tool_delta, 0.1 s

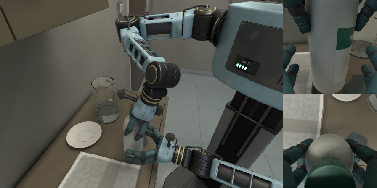R -20 405 358, -34 94 5, 14 0 99, 48, tips 20 -32 130, 19 32 131, -19 34 131, -19 -35 131. L -9 473 353, -93 0 37, 37 -1 93, 112, tips 19 66 130, 19 -63 130, -19 -64 130, -19 66 129. Camera 582, 1 60 80, 100 -1 0

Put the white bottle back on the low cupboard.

R545532493498499503485t499530489i500455478m500453479r500548478 L500502458499500500498t500498501i500500501m500501501r500498501
